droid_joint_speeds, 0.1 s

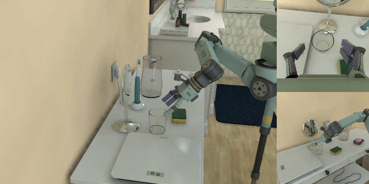R joints 61 109 -75 140 -111 88 95, 682 33 115, 69 -15 -71, -21 -98 0, 104. Torso joints 563. Camera 966 1207 705, -13 -91 -40, -99 13 1

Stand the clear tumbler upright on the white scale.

[-0.11, -0.16, -0.51, -0.16, -0.47, -0.20, 0.00, 0.13, 0.000]
